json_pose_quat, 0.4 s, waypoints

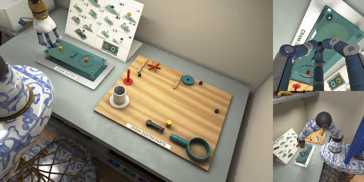R 398 148 120, 0 -1 -100, 100 2 0, 12, tips 0 -10 147, 13 8 147, -14 8 147. Base. Camera -101 -532 785, 56 24 -79, 48 -87 7
{"arm": {"position": [0.398, 0.148, 0.120], "rotation": [0.005, 0.699, 0.715, -0.003], "gripper": 0.012, "thumb": [0.000, -0.010, 0.147], "index": [0.013, 0.008, 0.147], "middle": [-0.014, 0.008, 0.147]}, "base": [0.000, 0.000, 0.000]}

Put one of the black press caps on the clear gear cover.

{"arm": {"position": [0.397, 0.193, 0.095], "rotation": [0.003, 0.699, 0.715, -0.001], "gripper": 0.000, "thumb": [0.000, -0.007, 0.145], "index": [0.008, 0.006, 0.145], "middle": [-0.009, 0.005, 0.145]}}
